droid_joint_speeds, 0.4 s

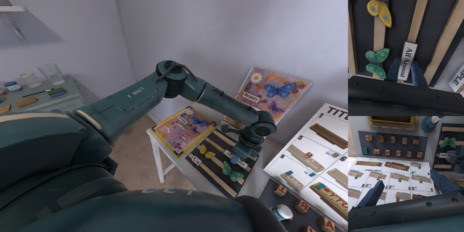R joints 118 62 -95 110 -71 104 -131, 398 -286 269, 0 0 -100, 0 100 0, 110. L joints 93 2 -111 82 96 -70 -27, 438 -52 22, 0 0 -100, 97 -25 0, 27. Torso joints 348. Base. Camera 100 44 482, 62 39 -68, 53 -85 0

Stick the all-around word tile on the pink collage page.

[0.00, 0.00, 0.00, 0.00, 0.00, 0.00, 0.00, 0.00, 0.08, 0.03, 0.07, 0.04, 0.05, -0.08, 0.00, 0.81, 0.000, 0.000, 0.000, 0.000]
